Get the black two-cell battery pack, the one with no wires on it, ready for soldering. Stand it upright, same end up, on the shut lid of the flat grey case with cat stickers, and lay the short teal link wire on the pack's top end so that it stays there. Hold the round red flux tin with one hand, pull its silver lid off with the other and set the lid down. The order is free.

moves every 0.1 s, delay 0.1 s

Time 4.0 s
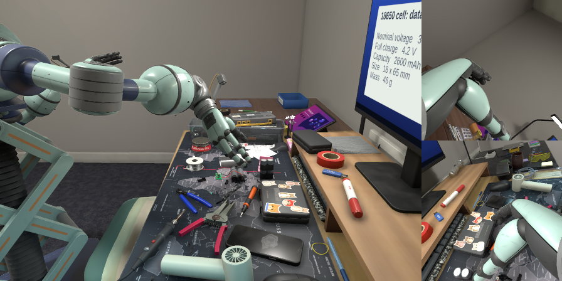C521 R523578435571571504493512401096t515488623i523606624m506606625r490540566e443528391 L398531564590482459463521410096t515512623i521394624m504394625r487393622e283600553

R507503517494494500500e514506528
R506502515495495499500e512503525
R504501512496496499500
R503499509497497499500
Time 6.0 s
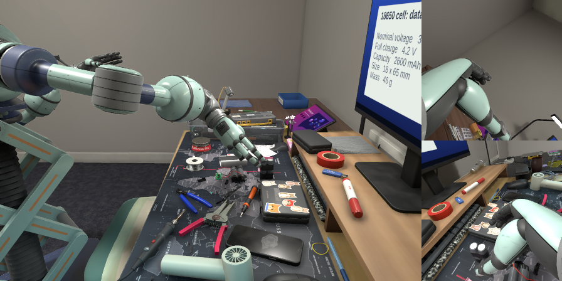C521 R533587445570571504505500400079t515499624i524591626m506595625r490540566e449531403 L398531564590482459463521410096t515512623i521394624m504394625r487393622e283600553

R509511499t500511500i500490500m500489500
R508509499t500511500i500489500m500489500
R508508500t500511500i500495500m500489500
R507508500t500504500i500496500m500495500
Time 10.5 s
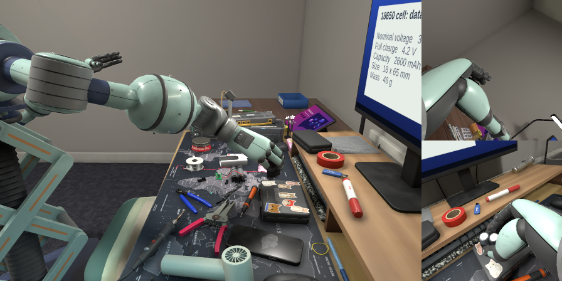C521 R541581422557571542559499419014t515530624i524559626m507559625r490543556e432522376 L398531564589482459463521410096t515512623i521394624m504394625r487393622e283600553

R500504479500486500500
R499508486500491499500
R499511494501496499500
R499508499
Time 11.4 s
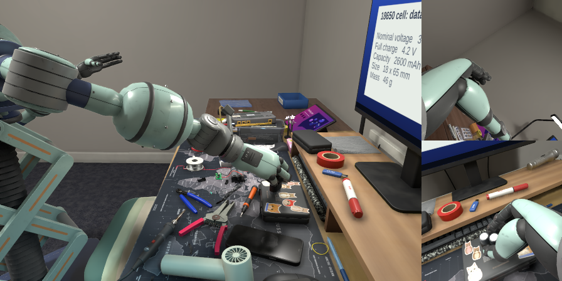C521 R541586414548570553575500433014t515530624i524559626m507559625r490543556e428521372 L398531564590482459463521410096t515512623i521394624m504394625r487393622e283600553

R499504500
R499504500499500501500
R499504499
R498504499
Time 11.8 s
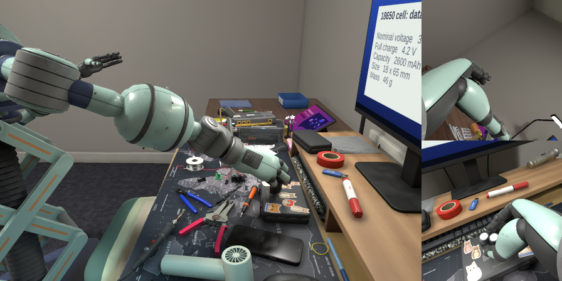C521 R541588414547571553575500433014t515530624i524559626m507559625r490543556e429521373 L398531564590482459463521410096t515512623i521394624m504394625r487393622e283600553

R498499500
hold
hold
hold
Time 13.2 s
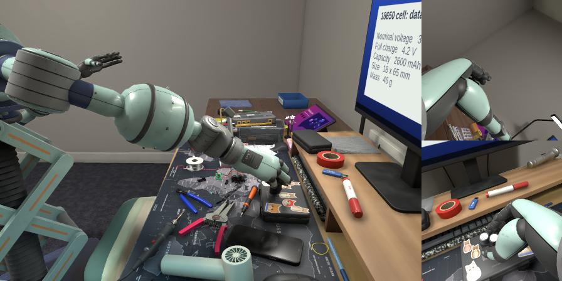C521 R541588414547571552575500433019t515528624i524561626m507561625r490543556e429521373 L398531564590482459463521410096t515512623i521394624m504394625r487393622e283600553

Rt500492500i500511500m500510500r500499505
Rt500492500i500511500m500510501r500499505
Rt500496500m500507500r500499506
Rt500499500r500499505
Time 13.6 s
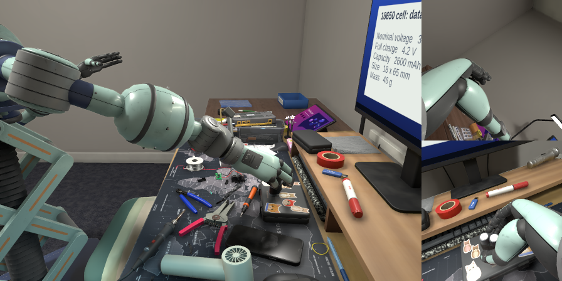C521 R541588414547571552575500433039t515519624i524573626m507572625r490542561e429521373 L398531564590482459463521410096t515512623i521394624m504394625r487393622e283600553

Rr500499504
hold
hold
R496495496
R493490493
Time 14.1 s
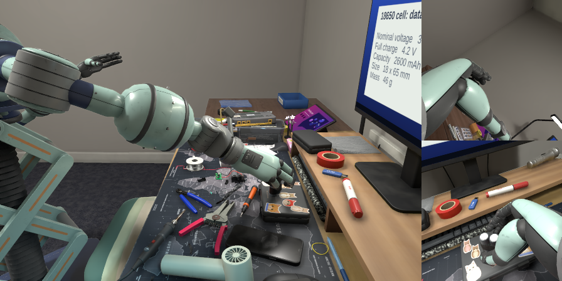C521 R541588414547571552575500433041t515519624i524575626m507575625r490540566e429521373 L398531564590482459463521410096t515512623i521394624m504394625r487393622e283600553

R490483489
R488479487501500500500
R488477486
R488478487
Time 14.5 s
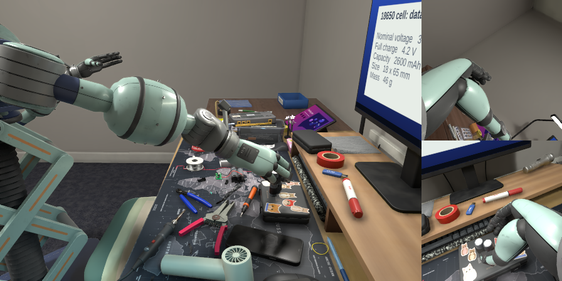C521 R537581410547571553574500433041t515519624i524575626m507575625r490540566e424518369 L398531564589482459463521410096t515512623i521394624m504394625r487393622e283600553

R490482489
R492487492
R496493496
R498498498
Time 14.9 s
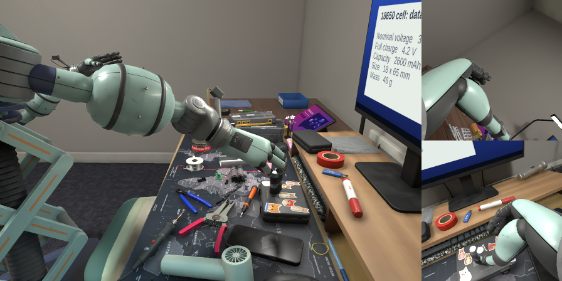C521 R533574406547571553574500433041t515519624i524575626m507575625r490540566e418515365 L398531564589482459463521410096t515512623i521394624m504394625r487393622e283600553

hold
hold
R499499499500500499500t500499500i500501500m499499500
Rt499494501i498508501m499490495
Rt500483501i496519501m498479482
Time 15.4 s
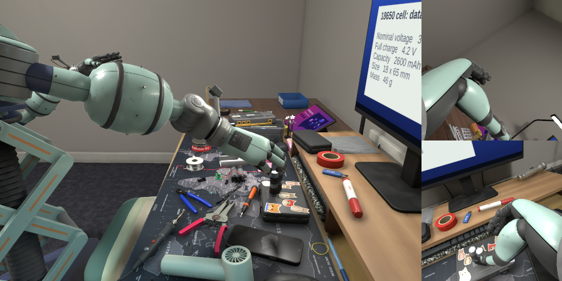C521 R533573405547571553574500433041t515519624i524575626m507574625r490540566e418515364 L398531564590482459463521410096t515512623i521394624m504394625r487393622e283600553

Rt500474500i494525499m499472463
Rt500476498i494521497m501481459
Ri495511497m501492475
Rm501500488
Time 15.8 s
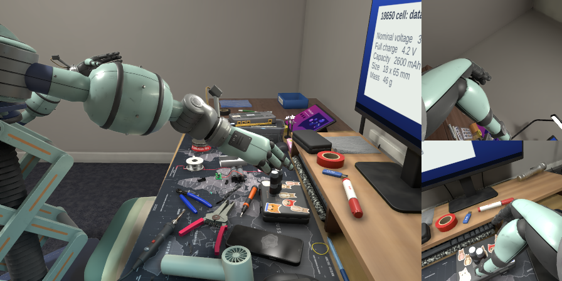C521 R533573405547570553574500433064t515494625i518601625m505544588r490540566e418515364 L398531564590482459463521410096t515512623i521394624m504394625r487393622e283600553

Rm500500495
hold
R497500501499499500500t500507501i500497501
R493501503497497501500t500511501i500494501
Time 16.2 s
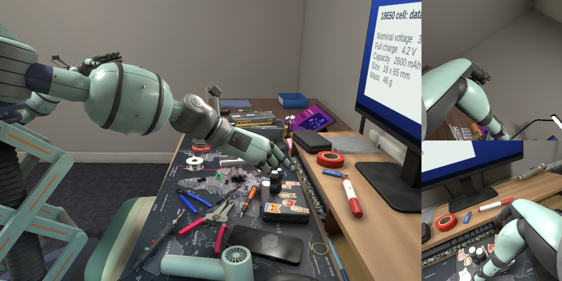C521 R533573405547570553574500433071t515488623i515605624m506544575r490540566e418515364 L398531564590482459463521410096t515512623i521394624m504394625r487393622e283600553

R488501506495494502500t500512501i500491501
R483502510492491503500t500510499i500491500
R479503514490489503500t500509493i500495499
R476503515488488503500t500511486i500497498
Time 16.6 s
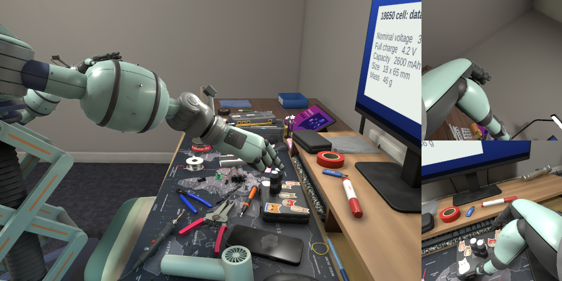C521 R529574408541576551580497440051t515502624i515593627m506544575r490540566e416513364 L398531564590482459463521410096t515512623i521394624m504394625r487393622e283600553

R476503515488487503500t501510484i500496493
R476505515488487504500t501508489i500493489
R478507515488487504500t501508495i500492485
R479509514488486504500t501510498i501492488
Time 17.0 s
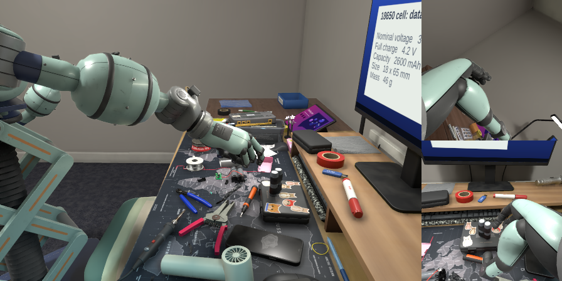C521 R518576415528586543590492456034t516516608i515584620m506544575r490540566e414509363 L398531564590482459463521410096t515512623i521394624m504394625r487393622e283600553

R481511513488487504500t501511499i501491493e511505506
R482514512488487504500t501509500i501490498
R484517511489487504500i501490500
R485520510488487504500t500498501i500499500
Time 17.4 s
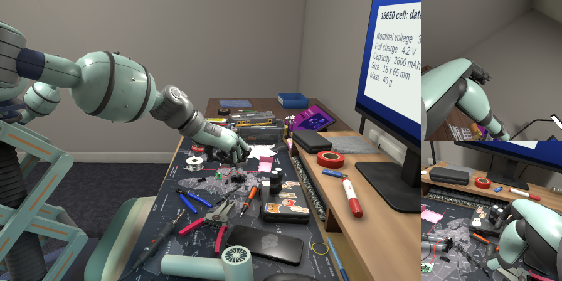C521 R510582421516594530597491476016t517528606i517573608m506544575r490540566e415508363 L398531564589482459463521410096t515512623i521394624m504394625r487393622e283600553

R488522509488487503500t500497499i501496498m500500498r500500499
R489525508488487503500t499495500i500497500m501500500r500500501
R490526506488487504500t500501500i501495501
R491524506489488503500t500502500i500500501m500500501r500500501
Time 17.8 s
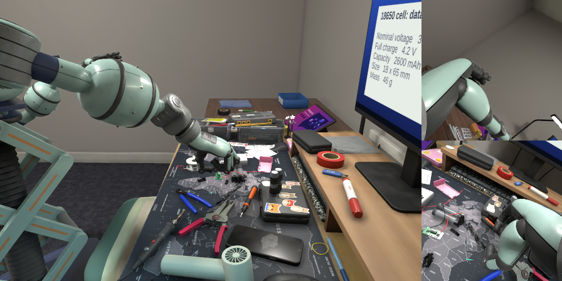C521 R504592425506599515600494497014t517526606i517567607m506543574r490540566e419510366 L398531564590482459463521410096t515512623i521394624m504394625r487393622e283600553

R492520505491490503500t501506498i501496498m500500499r500500498
R494515504493493502500t500500499i500499500m499500500r500500499
R496508502496496501500t500501500
R498503500t500503500i500497499m500500499r500500499
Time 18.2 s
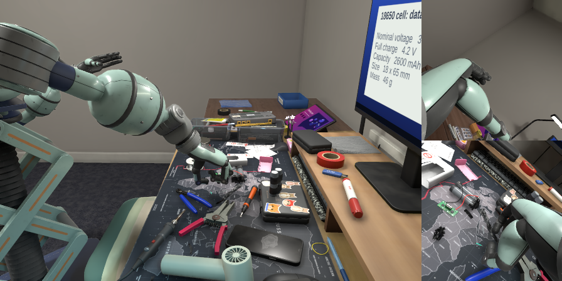C521 R501601426500600501599500512009t517529605i518564607m506543574r490540565e424513369 L398531564590482459463521410096t515512623i521394624m504394625r487393622e283600553

R499500499t500499501i499500500m501500500r500500501
Rt500500501i500501500m500500501
Rm500500501
R499501501500499500500t500501500
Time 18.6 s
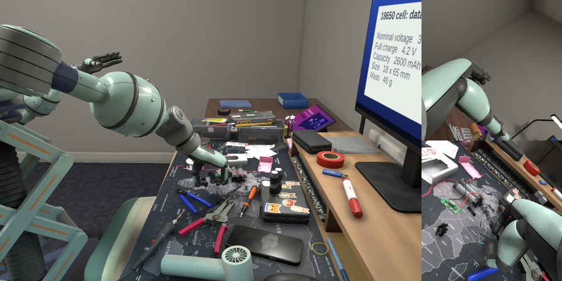C521 R501602427500600500599500514009t517530607i518564608m506543574r490540566e424513369 L398531564589482459463521410096t515512623i521394624m504394625r487393622e283600553

R499505503500498500500
R498508505500497500500i500499500
R498510504500497500500
R498510503
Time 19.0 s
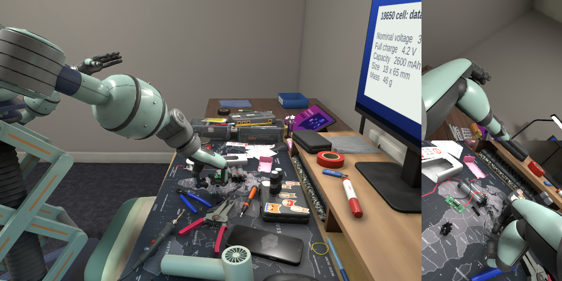C521 R501604429500600500599500517009t517530606i518564608m506543574r490540566e425514370 L398531564590482459463521410096t515512623i521394624m504394625r487393622e283600553

R499509501
R499506499500500499500
hold
hold
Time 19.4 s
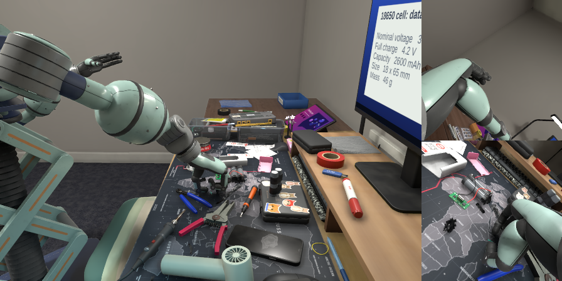C521 R501608429500600500598500518008t517530606i518564608m506543574r490540566e427516371 L398531564590482459463521410096t515512623i521394624m504394625r487393622e283600553

R499499500
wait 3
R499500499
hold
R499501499
hold
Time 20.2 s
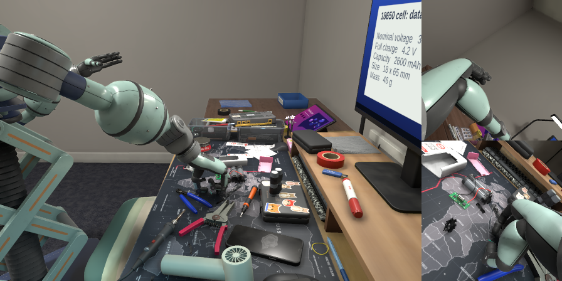C521 R501608429500600500598500518008t517530606i518564608m506543574r490540566e427516371 L398531564590482459463521410096t515512623i521394624m504394625r487393622e283600553

R499501499
R499501499t500501500i500499500
Rt500505500i500495500
hold
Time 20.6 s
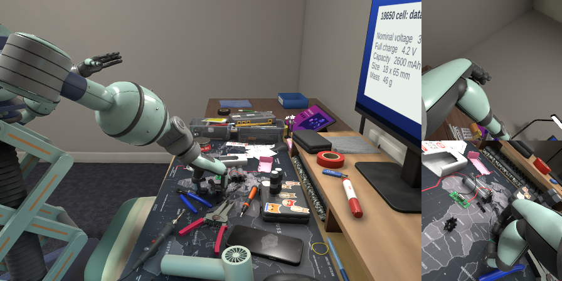C521 R501609429500600500598500518008t517531607i518563608m506543574r490540566e427516371 L398531564590482459463521410096t515512623i521394624m504394625r487393622e283600553

Ri500495500
Ri500495500
Rt500501500i500495500
Rt500502500i501495500
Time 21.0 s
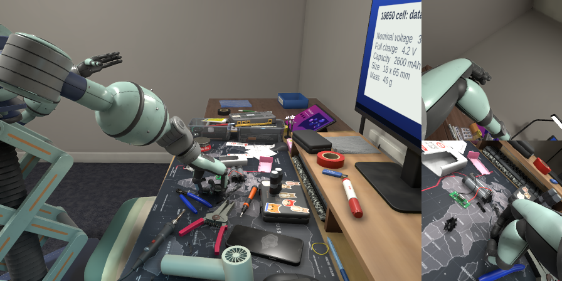C521 R501609429500600500598500518000t517535607i518557608m506543574r490540566e427516371 L398531564590482459463521410096t515512623i521394624m504394625r487393622e283600553

Rt500503500i501495500
Rt500503500
Rt500503500
R499501499t500504500
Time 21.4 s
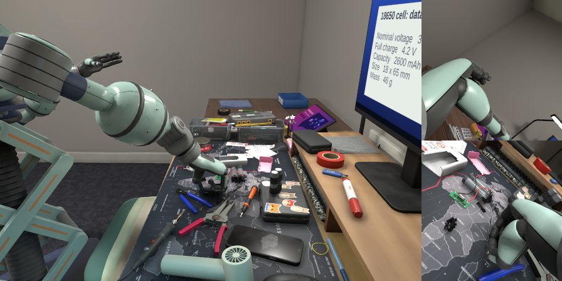C521 R501609429500600500598500518000t517538607i519552608m506543574r490540566e427516371 L398531564590482459463521410096t515512623i521394624m504394625r487393622e283600553

Rt500505499
Rt500502498i500497498r500500499
Rt501503497i501495497m500500497r500500497
R499502499
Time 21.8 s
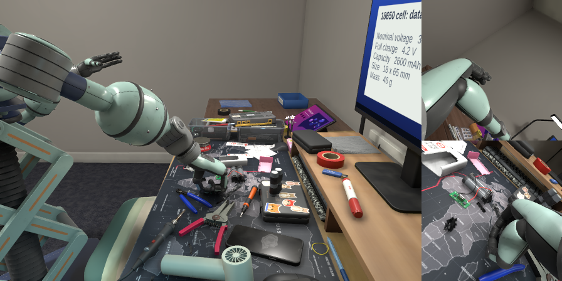C521 R501609429500600500598500518000t517539607i519552608m506543574r490540566e427516371 L398531564589482459463521410096t515512623i521394624m504394625r487393622e283600553

Rt501505497m500500497r500500497
R498500500m500500497r500500497
hold
Rm500500497r500500497
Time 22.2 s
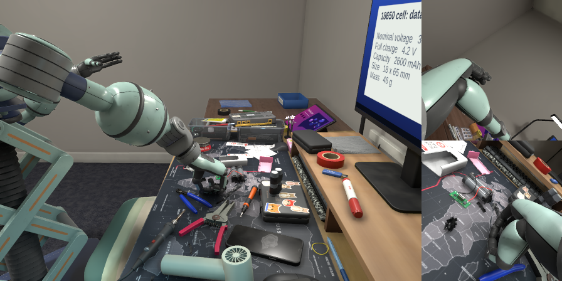C521 R501609429500600500598500518000t517538607i520551607m506543570r490540562e427516371 L398531564589482459463521410096t515512623i521394624m504394625r487393622e283600553

hold
Rm500500497r500501498
hold
R499497499
R499494499m500501498r500501499
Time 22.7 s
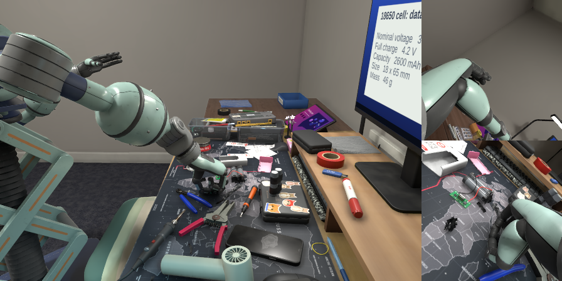C521 R501609429500600500598500518000t517538607i520551607m506543566r490541559e427516371 L398531564590482459463521410096t515512623i521394624m504394625r487393622e283600553

R500491499
R500489499500502500500
R503484498500505500500
R507477497500509500500
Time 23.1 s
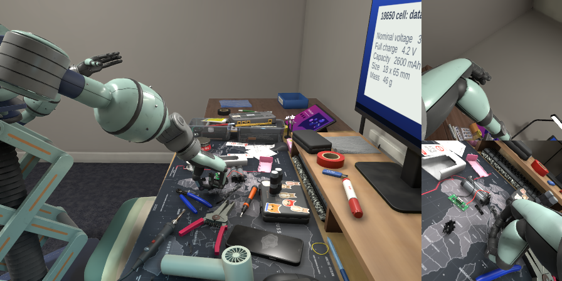C521 R501606429500600500599500517000t517538607i520550607m506544564r490542558e426515371 L398531564590482459463521410096t515512623i521394624m504394625r487393622e283600553

R510469495500513500500
R511464494500516500500i500497499
R514462494500517500500
R516466493500517500500
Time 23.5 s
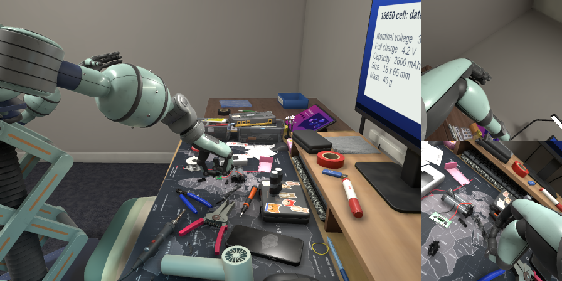C521 R505593427500600500600500499000t517538607i520550607m506544564r490542558e425513370 L398531564590482459463521410096t515512623i521394624m504394625r487393622e283600553

R520471492500518500500
R524477491499518500500
R528483489499518499500
R531490488499517499500
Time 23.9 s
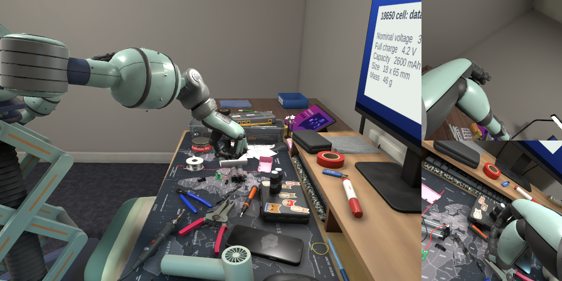C521 R514581424500600500596500473000t517538607i520550607m506544564r490542558e428516373 L398531564590482459463521410096t515512623i521394624m504394625r487393622e283600553

R535496487500517499500
R537500486500517500500
R536502486500517500500
R533503487499515499500
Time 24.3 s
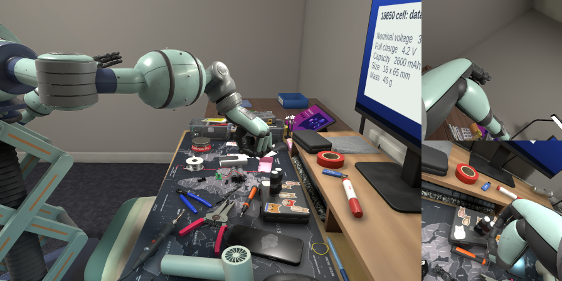C521 R529578419499600501586501449000t517538607i520550607m506544564r490542558e437523382 L398531564590482459463521410096t515512623i521394624m504394625r487393622e283600553

R525503489499511499500
R516501493499508499500
R507500495
R501499498
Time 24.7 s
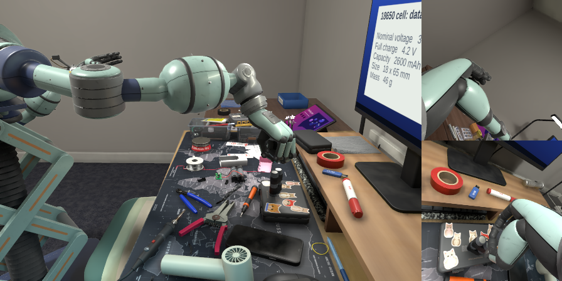C521 R540580414499600500575501434000t517538607i520550607m506544564r490542558e444529393 L398531564590482459463521410096t515512623i521394624m504394625r487393622e283600553

hold
R499499499500500499500
R499500499t501506496i500498499
R498502499
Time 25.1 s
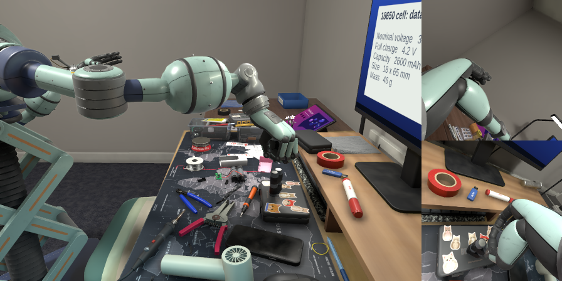C521 R541579414500600500575500433000t517538607i520550607m506544564r490542558e445530393 L398531564589482459463521410096t515512623i521394624m504394625r487393622e283600553

R498504499
R498505499
R498505500
R498505500
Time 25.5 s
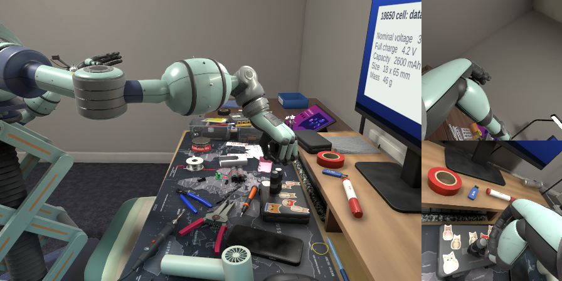C521 R541581414500600500575500433000t517538607i520550607m506544564r490542558e444530393 L398531564590482459463521410096t515512623i521394624m504394625r487393622e283600553

R498505500
R498505499
R498504499
R498503499501500499500
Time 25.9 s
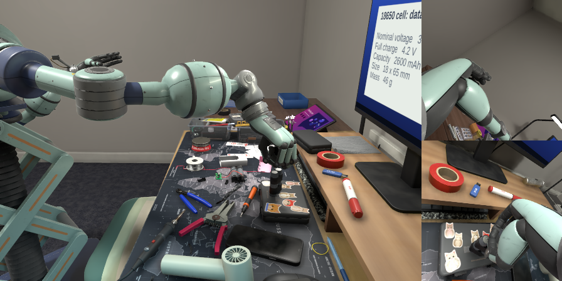C521 R541584414500600500575500434000t517538607i520550607m506544564r490542558e444531393 L398531564590482459463521410096t515512623i521394624m504394625r487393622e283600553

R498503500
R498503499
R498503499
R498499499
